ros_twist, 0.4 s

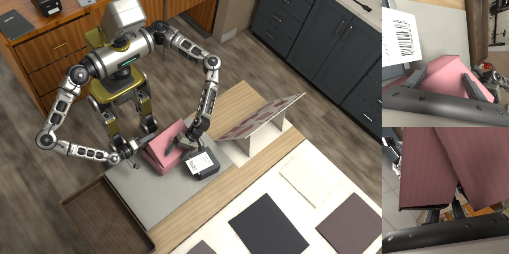R 377 -73 132, 5 100 -3, -24 -2 -97, 26. L 513 -40 111, 0 -69 -73, -43 -65 62, 84. Base. Camera 995 -516 1546, -33 38 -86, 64 76 9

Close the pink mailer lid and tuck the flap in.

right_twist: {linear: {x: -0.004, y: -0.001, z: -0.012}, angular: {x: -0.04, y: 0.49, z: -0.01}}
right_gripper: {position: 0.026}
left_twist: {linear: {x: -0.007, y: 0.004, z: -0.003}, angular: {x: 0.00, y: -0.11, z: -0.12}}
left_gripper: {position: 0.084}
cmd_vel: {linear: {x: 0.000, y: 0.000}, angular: {z: 0.000}}
